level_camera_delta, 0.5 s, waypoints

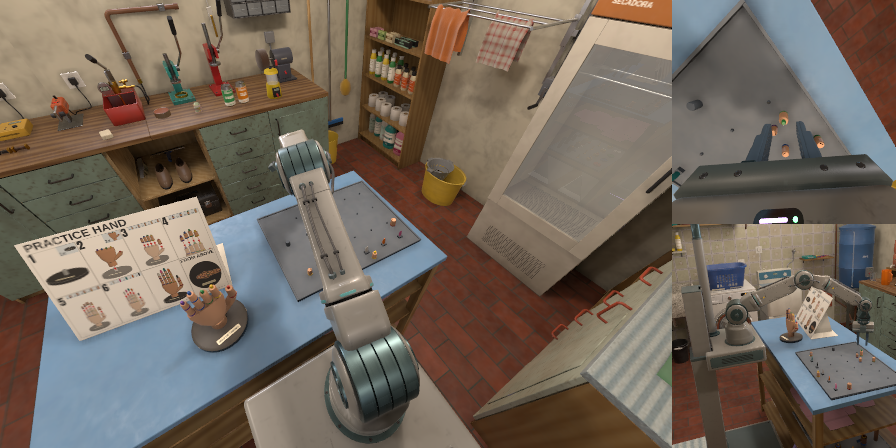R -133 690 761, 1 100 0, 5 0 100, 34. Base. Camera 776, 0 74 68, 100 0 0

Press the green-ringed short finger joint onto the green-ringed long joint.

R503557500 B500500500
